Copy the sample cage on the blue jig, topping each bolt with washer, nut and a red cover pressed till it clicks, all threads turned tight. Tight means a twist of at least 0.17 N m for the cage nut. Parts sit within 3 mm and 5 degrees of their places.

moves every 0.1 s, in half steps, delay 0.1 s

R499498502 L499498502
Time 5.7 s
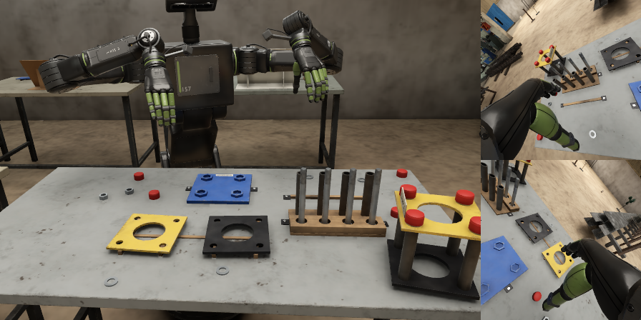C523 R446572510500600499528499404096t515488623i521606624m504606625r487607622l472604602e364545530 L546563529499600500471500596096t515512623i521394624m504394625r487393622l472396602e583551605

R499492502 L499492502
R499478502e500482500 L499478502e501480498
R498462501e500466500 L498460501e499466498
R498452501e500456500 L498452501e499456498
R498456501e500460500 L498458501e500460500
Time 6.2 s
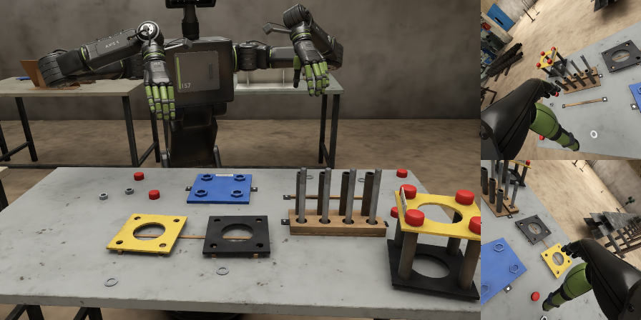C523 R446565510500600499528499404096t515488623i521606624m504606625r487607622l472604602e365538530 L546556529499600500471500596096t515512623i521394624m504394625r487393622l472396602e583544605

R499468502e500466500 L499466502e500466500
R499482504e500480500 Le501480502
Re500492500
hold
L497496503
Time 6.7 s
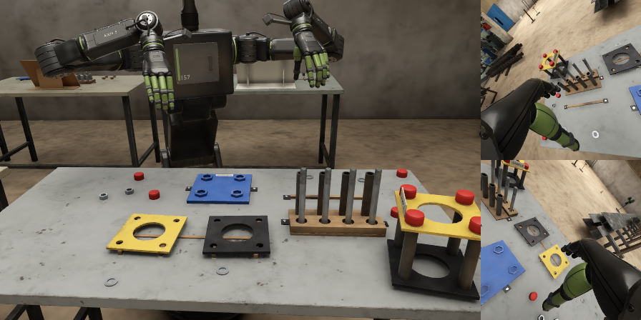C523 R446561510500600499528499404096t515488623i521606624m504606625r487607622l472604602e364534530 L546553529499600500471500596096t515512623i521394624m504394625r487393622l472396602e583539606

hold
hold
B502505496
B506513490
B511524481
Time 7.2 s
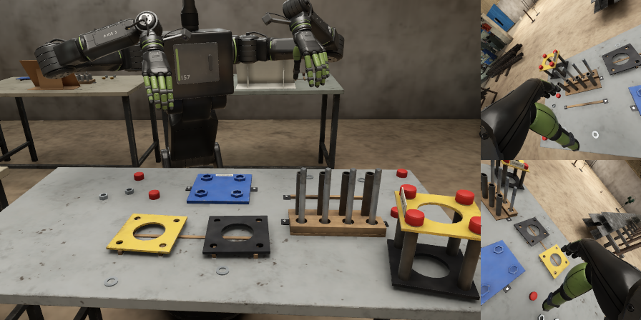C523 R446561510501600499527499404096t515488623i521606624m504606625r487607622l472604602e366534531 L546552528500600500472500596096t515512623i521394624m504394625r487393622l472396602e585539603

B516534474
B521542467
R508498500 B525549462
B527553458
L498498500 B529557455
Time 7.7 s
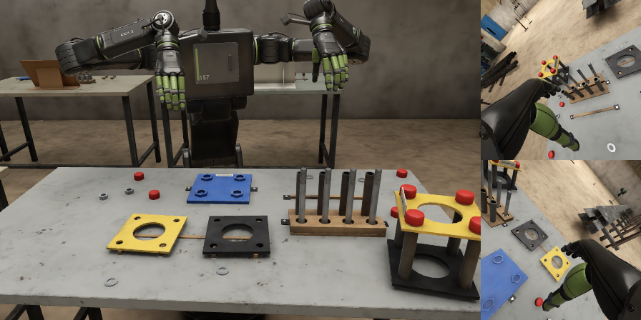C523 R458561506500600499515499401096t515488623i521606624m504606625r487607622l472604602e380534537 L560552512499600500484500599096t515512623i521394624m504394625r487393622l472396602e607539582

B530558453
B530558453
B528556455
B526552459
B523546464
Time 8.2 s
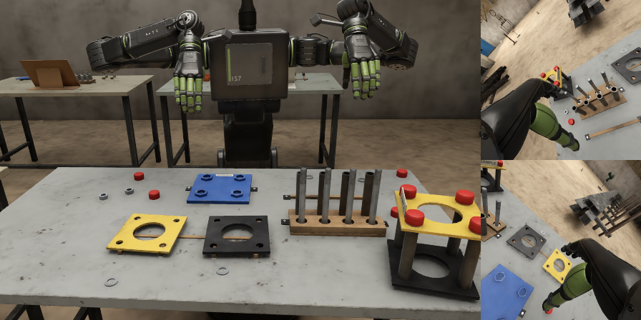C523 R472561499500600500498500400096t515488623i521606624m504606625r487607622l472604602e399534544 L573553488499600500501500600096t515512623i521394624m504394625r487393622l472396602e631539549

B519539469
B514530476
B510520483
B505511491
hold
